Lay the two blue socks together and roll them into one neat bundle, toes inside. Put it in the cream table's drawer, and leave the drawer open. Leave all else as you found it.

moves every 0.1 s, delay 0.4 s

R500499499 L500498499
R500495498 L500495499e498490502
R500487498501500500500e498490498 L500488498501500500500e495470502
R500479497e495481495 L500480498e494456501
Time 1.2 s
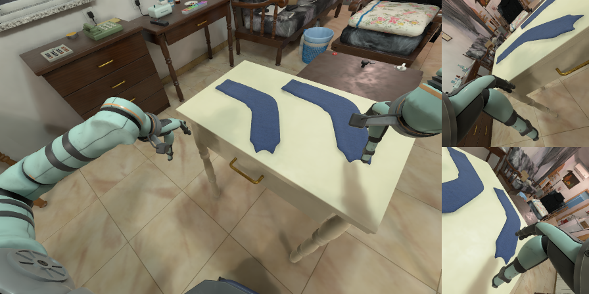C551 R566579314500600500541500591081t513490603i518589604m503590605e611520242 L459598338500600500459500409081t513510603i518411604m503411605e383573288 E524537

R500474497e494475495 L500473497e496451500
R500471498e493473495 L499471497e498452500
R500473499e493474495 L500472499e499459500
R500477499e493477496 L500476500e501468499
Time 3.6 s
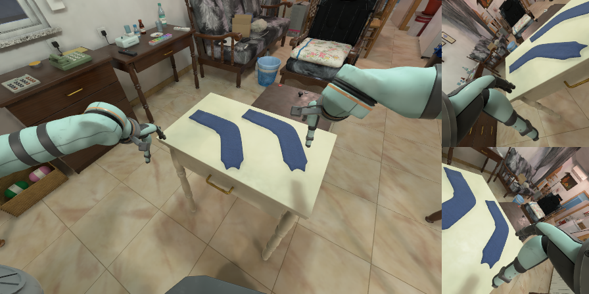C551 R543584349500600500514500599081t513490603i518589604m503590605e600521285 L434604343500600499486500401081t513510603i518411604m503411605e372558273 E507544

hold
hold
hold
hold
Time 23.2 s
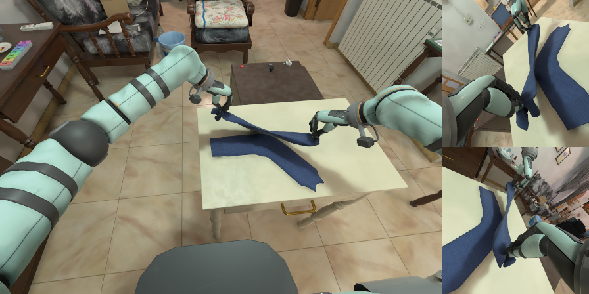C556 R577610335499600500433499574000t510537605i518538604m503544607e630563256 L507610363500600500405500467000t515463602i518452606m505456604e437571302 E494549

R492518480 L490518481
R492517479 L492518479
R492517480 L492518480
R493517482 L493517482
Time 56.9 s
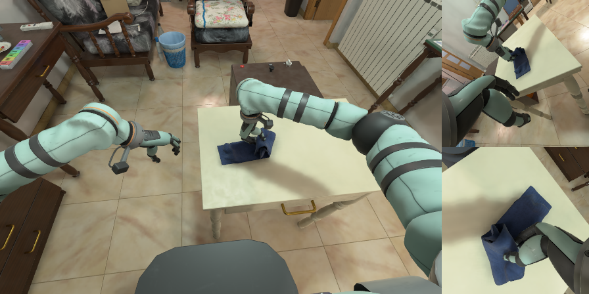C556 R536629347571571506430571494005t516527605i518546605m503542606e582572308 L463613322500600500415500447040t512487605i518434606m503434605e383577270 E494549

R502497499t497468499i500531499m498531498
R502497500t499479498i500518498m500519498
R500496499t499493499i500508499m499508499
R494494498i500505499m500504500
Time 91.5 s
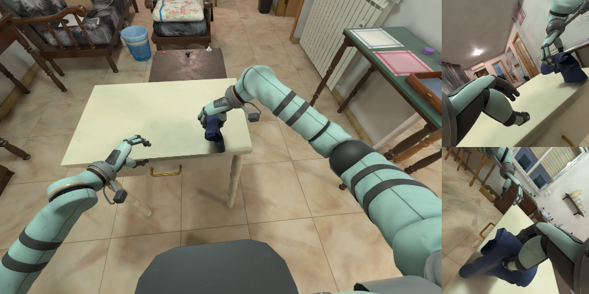C556 R495614350486599500401486501026t512518605i518556605m504557605e574588303 L446616326541579546493553416036t513485604i518436605m503436605e392608222 E494549

hold
hold
hold
hold
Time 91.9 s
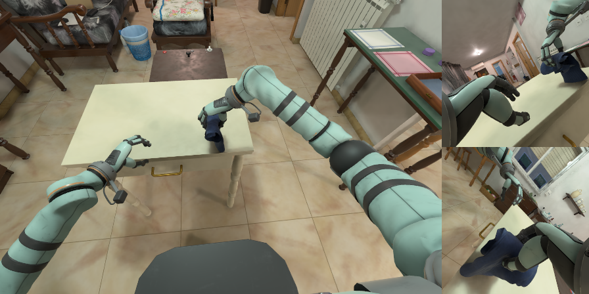C556 R495614349486599500401486501026t512518605i518556605m504557605e576588302 L447616326542578546493553416036t513485604i518436605m503436605e393608222 E494549

hold
hold
L504518493502500500500t500499500i500501500m500501500
L506537486504500500500
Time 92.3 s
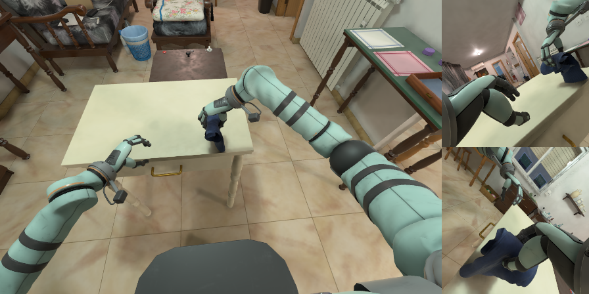C556 R495614349486599500401486501026t512518605i518556605m504557605e575588302 L447616326542578546493553416036t513485604i518436605m503436605e393608222 E494549

L507542485505500500500
L506543487505500500500
L501543492504500499500
L496542499504500499500
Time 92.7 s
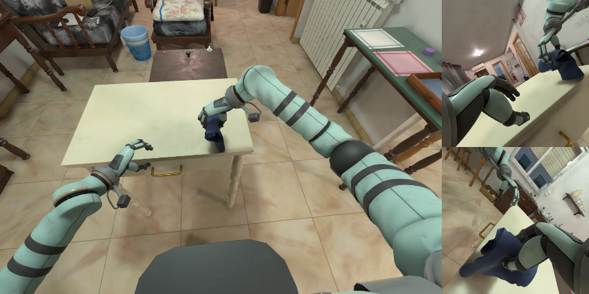C556 R495614349486599500401486501026t512518605i518556605m504557605e575588302 L447622324542578547493555417035t513484604i518437605m503437605e394609220 E494549

L492541506504500500500
L490538511503500500500
L496530513502500500500
L504522513
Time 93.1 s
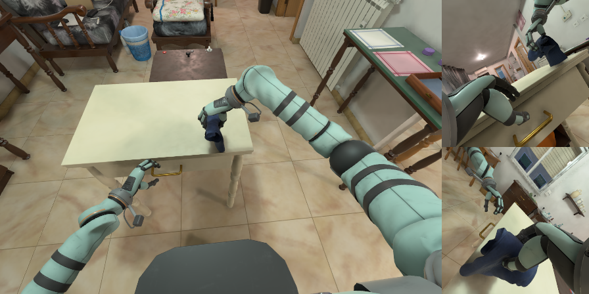C556 R495614350486599500401486501026t512518605i518556605m504557605e575588303 L448641320542573553493561421034t513484604i518437605m503437605e400612212 E494549

L508518513
L509515512
L507507507
hold
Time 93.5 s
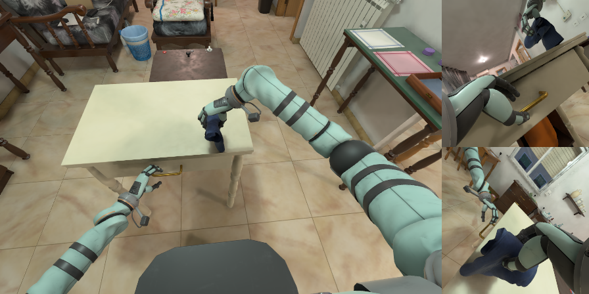C556 R495614349486599500401486501026t512518605i518556605m504557605e576588302 L446657325543571556493564424034t513484604i518437605m503437605e401613220 E494549

hold
hold
Lt500495500i500504500m500505500
hold
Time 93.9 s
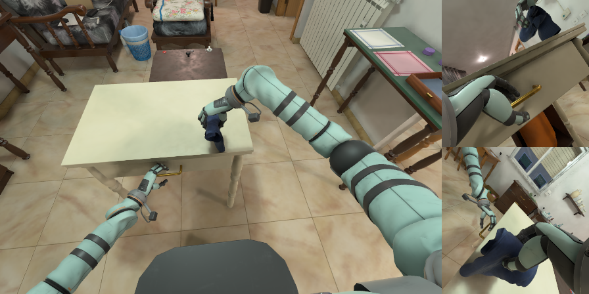C556 R495614349486599500401486501026t512518605i518556605m504557605e575588302 L449663330543571556493564424034t513484604i518437605m503437605e405616226 E494549

Li500504500m500505500
L500499499t500496500i500504500m500505500
Lt500496500i500504500m500505500
Lt500496500i500504500m500505500
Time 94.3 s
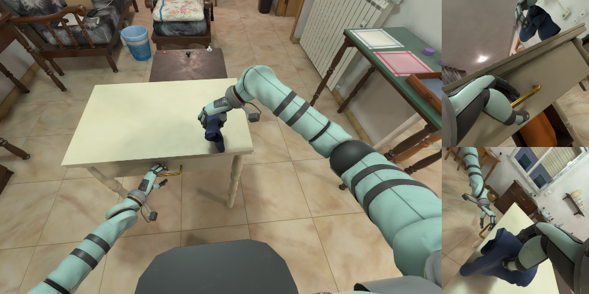C556 R495614349486599500401486501026t512518605i518556605m504557605e575588302 L449663330543571556493564424028t513481604i518440605m503441605e405616226 E494549

Lt500496500i500504500m500505500
Lt500496500i500504500m500505500
Lt500496500i500504500m500505500
Lt500495500i500504500m500505500
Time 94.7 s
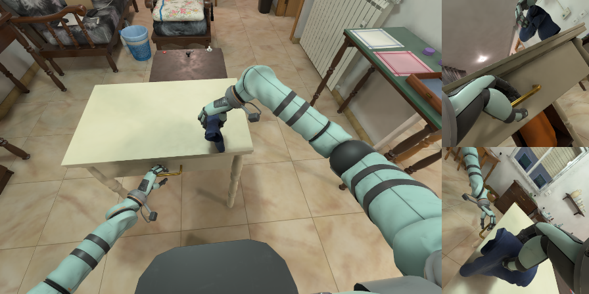C556 R495614349486599500401486501026t512518605i518556605m504557605e575588302 L449663330543571556493564424020t513477605i518444605m503446605e405616226 E494549

Lt500495500i500499500m500505500
Lt499495500i500499500m500505500
Lt499495500m500505500
Lt500495500
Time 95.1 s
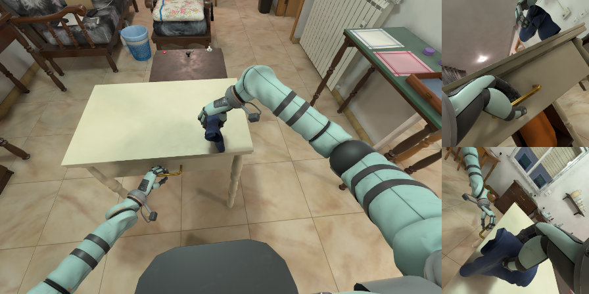C556 R495614349486599500401486501026t512518605i518556605m504557605e575588302 L449663330543571556493564424011t513473605i518447605m503451605e405616226 E494549

Lt500496500i500501500m500501500
Lt501491497i500507498m500503498
Lt502482491i499514495m501507496
Lt502480490i499515495m501508496
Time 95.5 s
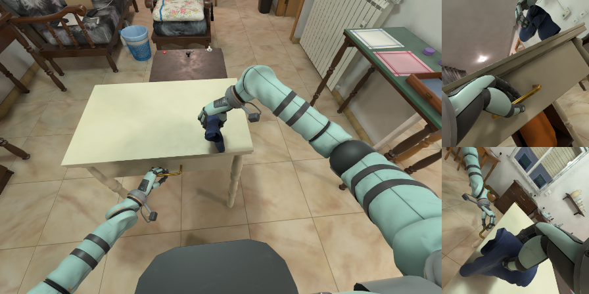C556 R495614349486599500401486501026t512518605i518556605m504557605e575588302 L449663330543571556493564423003t512467605i518447606m503457606e405616226 E494549

Lt503479489i499516494m501508496
Lt503477488i499517493m500508496
Lt503474485i499518492m499508495
Lt503472483i499519491m499509495
hold
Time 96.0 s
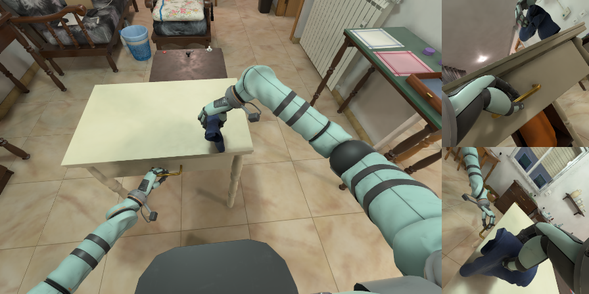C556 R495614349486599500401486501026t512518605i518556605m504557605e575588302 L449663330543571556493564423000t513463603i517450605m504460604e405616226 E494549

L501495496t502472483m499508495
L502495491501500500500i498519491m500505497
L503494484
R498498492 L504494476
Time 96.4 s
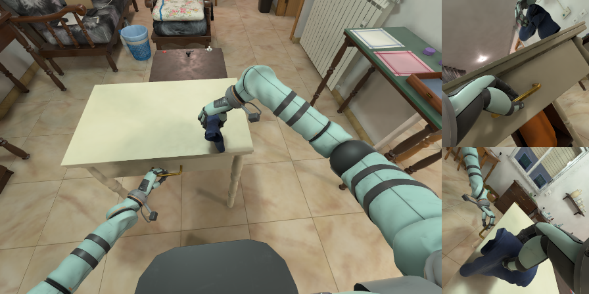C556 R495614349486599500401486501026t512518605i518556605m504557605e576588302 L449664330543571556493564423000t514462603i516452604m505462604e405616226 E494549

R491498484 L504494469t501475484m499506496
R485499478500501500500 L505494464
R482500474 L505494462
R481500473 L505494461
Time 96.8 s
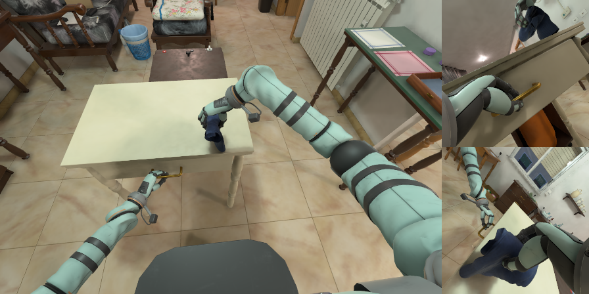C556 R495614348486599500401486501026t512518605i518556605m504557605e576588301 L450664325542571556494564423000t515460603i516452604m505463603e406616220 E494549

R481500473500501500500 L505494461
R481500473 L505494461
R481500473500501501500 L505494460t501475485i501519490
R481500473500501501500 L505494460
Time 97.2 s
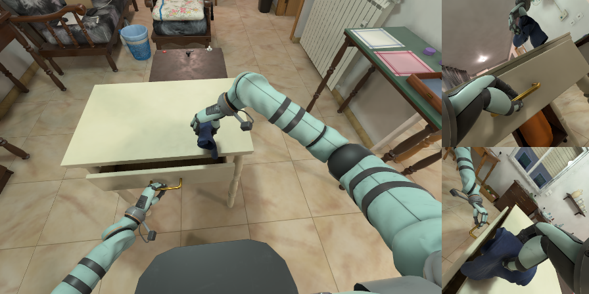C556 R489614341486599500401486502026t512518605i518556605m504557605e575590300 L451664313542571556494564423000t514460602i516452604m505463603e406615211 E494549

R481500473 L505494461
R481500473500501500500 L505494461
R481500473e484509494 L505494461t500475485i500518491
R486499479 L504494468
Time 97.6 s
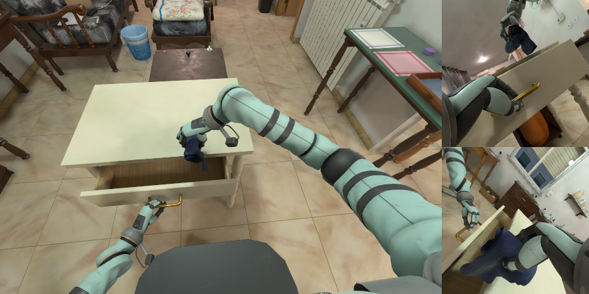C556 R480615330486599500401486503026t512518605i518556605m504557605e571593299 L452664298542571556493564423000t514460602i516452604m504463603e407611198 E494549

R494498489 L503494483
hold
hold
Lt499476485
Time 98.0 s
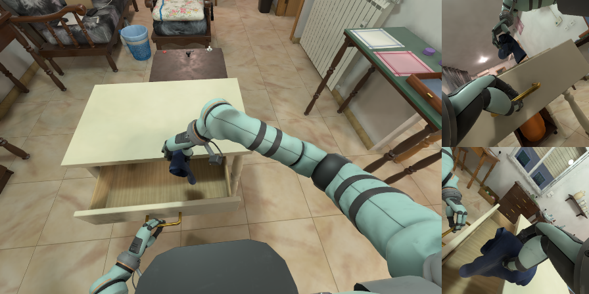C556 R470616319486599501401486505026t512518605i518556605m504557605e566596297 L453664283542571556494564423000t514460602i517452604m504463602e409606186 E494549

hold
R502498498
R503498498
hold
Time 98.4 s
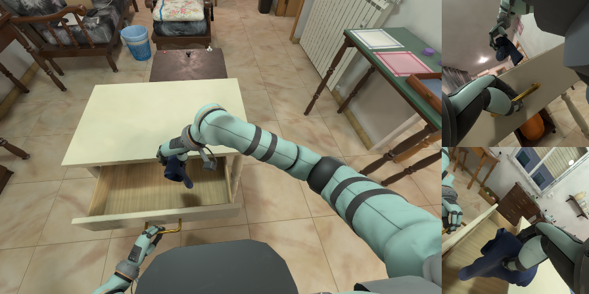C556 R468616317486599500401486505026t512518605i518556605m504557605e564597297 L454664279542571556494564423000t514460602i516452604m504463602e409604185 E494549

hold
hold
Lt498476486i500519490m500506496
hold
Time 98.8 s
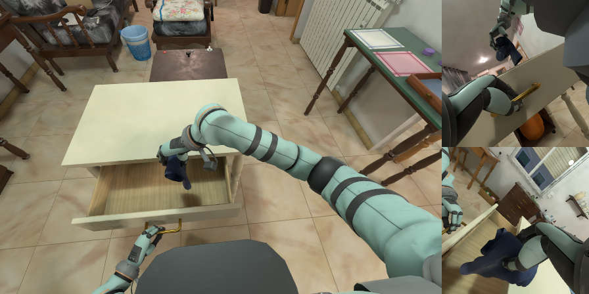C556 R469616317486599500401486505026t512518605i518556605m504557605e564597297 L454664279543571556494564423000t513460602i516452604m504463602e409604185 E494549

hold
Li498518491
hold
hold
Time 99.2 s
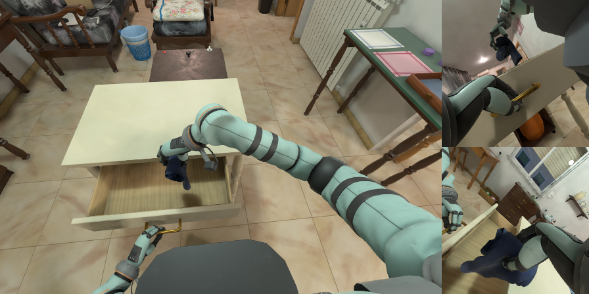C556 R469616317486599500401486505026t512518605i518556605m504557605e564597297 L454664279543571556494564423000t513460602i516452604m504464602e409604185 E494549

hold
hold
hold
hold
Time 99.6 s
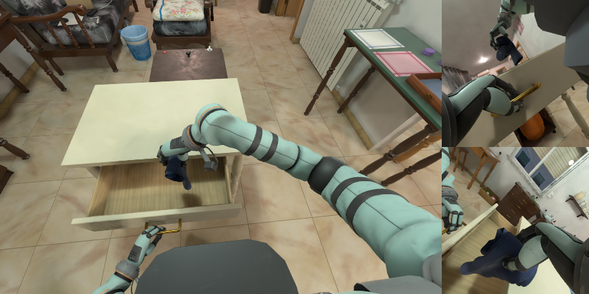C556 R469616317486599500401486505026t512518605i518556605m504557605e565597297 L454664279542571556494564423000t513461603i519453604m504465602e409604184 E494549

hold
hold
hold
hold
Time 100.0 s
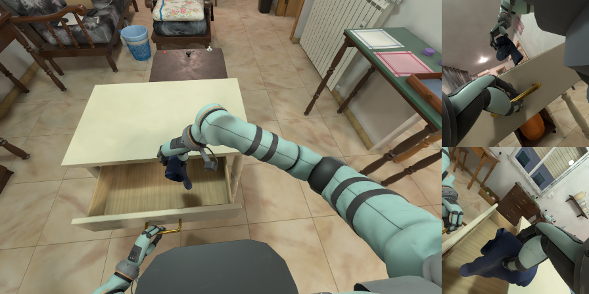C556 R469616317486599500401486505026t512518605i518556605m504557605e565597297 L454664279542571556494564423000t513461603i519453604m504465602e409604184 E494549

hold
hold
hold
hold
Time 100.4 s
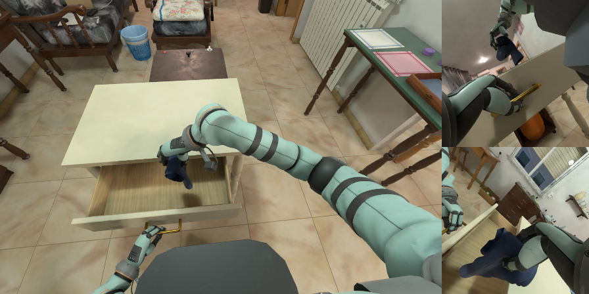C556 R469616317486599500401486505026t512518605i518556605m504557605e565597297 L454664279542571556494564423000t513461603i519453604m504465602e409604184 E494549

hold
hold
hold
hold
hold
Lt498477486i497519490
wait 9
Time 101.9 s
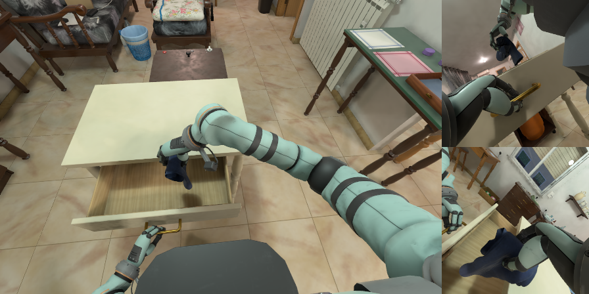C556 R469616317486599500401486505026t512518605i518556605m504557605e564597297 L454664279542571556494564423000t512461602i518453604m504465601e409604185 E494549

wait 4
Lt497477487m501505497
hold
hold
Li499520489m501506496
Lt499480489i499517491
R499510499500501503500 Lt499491496i500508497m501502498
R496526499501501506500 Lt500501500i501500500m499500500
R495534498501500508500 Li501499500m499499500
R495534498501500508500 Lt499501500i500498500m499498500
R495535499501500508500 Lt499501500i500498500m500497500
R494535500500500508500 Lt499504500i500497500m499494500
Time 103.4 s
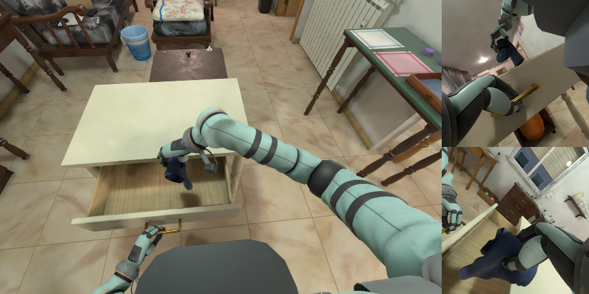C556 R468620317483599500402483505026t512518605i518556605m504557605e565599296 L454664279542571556494564423000t513461603i517452604m504464602e409604185 E494549

R495534500500500508500m500499500 Lt499513500i500489500m498480502
R497533499501500507500 Lt500522500i500481500m499477502
R503527499501501505500 Lt500522500i500482500m501475501
R510519499i500498500m500499500 Lt501514501i500491500m502486501
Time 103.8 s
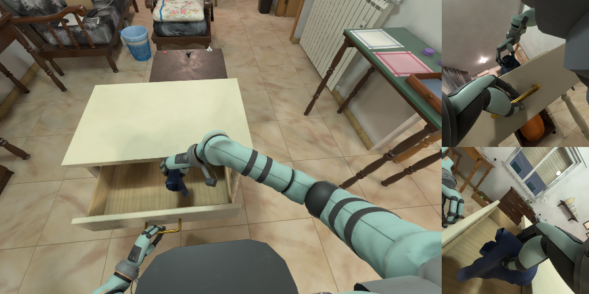C556 R464636317472596501404472505026t512518605i518556605m504557605e564607286 L454663279543571556494564424000t513464604i518448605m503461602e408604185 E494549

R515514499e507505491 Lt500505501i500499500m502494501
R516513499500500498500e508504493 Li500504500m501500501
R515513499500500496500m500498500 Li500504500
R514514499500500493500
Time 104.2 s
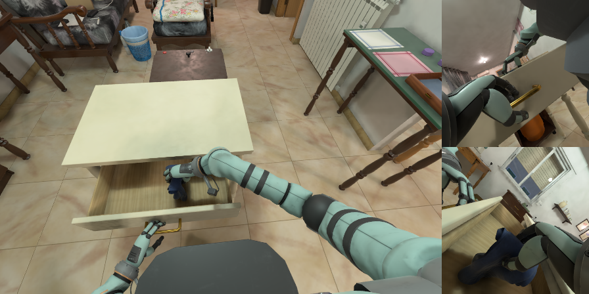C556 R464650318463593502407463505026t513518605i518556605m504556605e562612280 L454663279543571556494564424039t512485604i518430605m502436604e408604185 E494549

R513513499500500492500 L498496498
R512513499500500492500t500503500i500498500 L496493495i500501500
R510511499500500493500 L492488490
R507509499500500493500 L487483486
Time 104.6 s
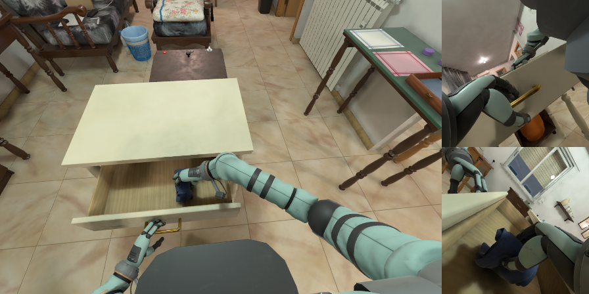C556 R470657317467594502406467505025t513518605i518555606m504556605e566614277 L454663279543571556494564424041t513487605i518433605m504435605e408604185 E494549

R505508499500500493500t500503499i500498499m500498499 L484480484
R505508499500500493500t500504499 L484480484
R504505499m500498500 L490487490
Ri500498500 L497494496
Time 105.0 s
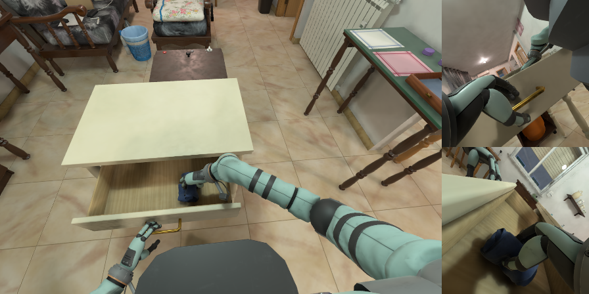C556 R475663317478598501403478505024t512518605i518555606m504555605e567613278 L451659276542571556493564424040t512487605i518434605m504435605e406601183 E494549

R501499500
hold
hold
hold
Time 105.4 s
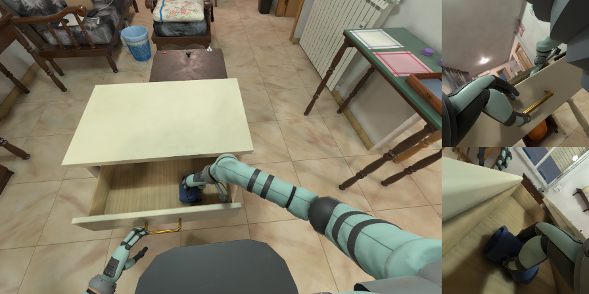C556 R477666317486599501401486505022t512519605i518554605m504554605e566613279 L445653272543571556493564424040t512487605i518434605m504435605e401593178 E494549

R500499499
R499499499
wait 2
R501499500500500499500t501502500
Rt500497501i500505501m500505501
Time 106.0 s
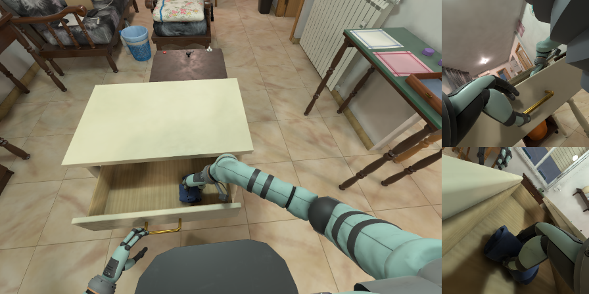C556 R477666317486599501401486505022t512519605i518554606m504554606e566613279 L445653271543571556494564424040t512487605i518434605m504435605e401593177 E494549

R500499499500500499500t500484502i500519503m500519502
R500498499t501476500i500530500m500528501
R500498500500500499500t501476497i500525498m500525499
Rt501485497i500517496m500519497
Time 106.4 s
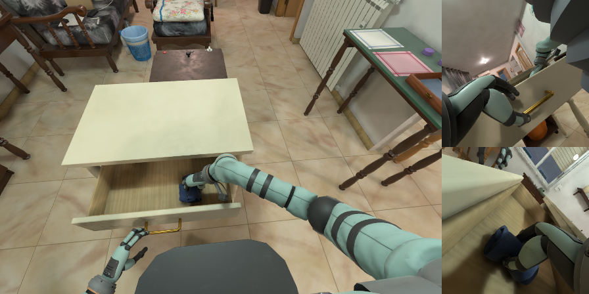C556 R477667317487599501401487505024t512518605i518554606m504555606e566613279 L445653271543571556494564424040t512487605i518434605m504435605e401593177 E494549

R501498499500500499500i500508498m500510498
R501498499m500505499
R501498499500500499500m500501500
hold
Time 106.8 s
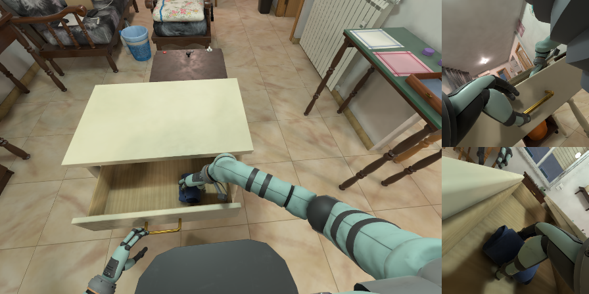C556 R477666317488599501401488505073t513496605i518582606m504581607e565612279 L445653271543571556494564424040t512487605i518434605m504435605e401593177 E494549

R500498500500499499500
hold
R500498499500500499500
R501497499
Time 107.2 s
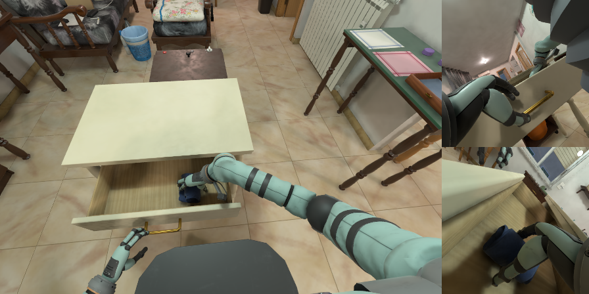C556 R477666317490599501401490506081t513491604i518588605m504588605e565612280 L445653271543571556494564424040t512487605i518434605m504435605e401593177 E494549

R501494499500500499500
R501490499
R501488499500500499500
R500485499 L499498499
